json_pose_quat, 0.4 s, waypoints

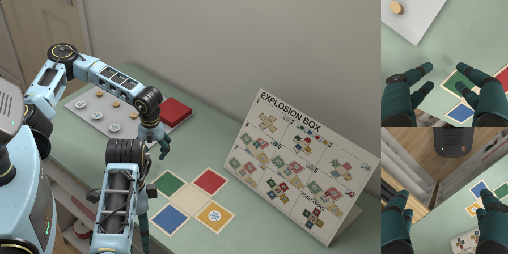R 333 -102 294, 0 0 -100, 0 100 0, 112, tips 19 -66 131, 19 66 131, -19 66 131, -19 -66 131. L 400 321 75, 2 -1 -100, 98 -19 2, 37, tips 19 27 131, 19 -26 131, -19 -27 131, -19 27 131. Base. Camera 366 -683 1121, 11 72 -68, 99 -15 0
{"right": {"position": [0.333, -0.102, 0.294], "rotation": [0.002, 0.000, -1.000, 0.000], "gripper": 0.112, "thumb": [0.019, -0.066, 0.131], "index": [0.019, 0.066, 0.131], "middle": [-0.019, 0.066, 0.131], "ring": [-0.019, -0.066, 0.131]}, "left": {"position": [0.400, 0.321, 0.075], "rotation": [0.010, 0.772, 0.635, 0.003], "gripper": 0.037, "thumb": [0.019, 0.027, 0.131], "index": [0.019, -0.026, 0.131], "middle": [-0.019, -0.027, 0.131], "ring": [-0.019, 0.027, 0.131]}, "base": [0.000, 0.000, 0.000]}

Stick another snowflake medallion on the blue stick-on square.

{"right": {"rotation": [0.001, 0.000, -1.000, 0.000]}, "left": {"position": [0.313, 0.463, 0.074], "rotation": [0.002, 0.900, 0.435, -0.002], "middle": [-0.019, -0.026, 0.131]}}
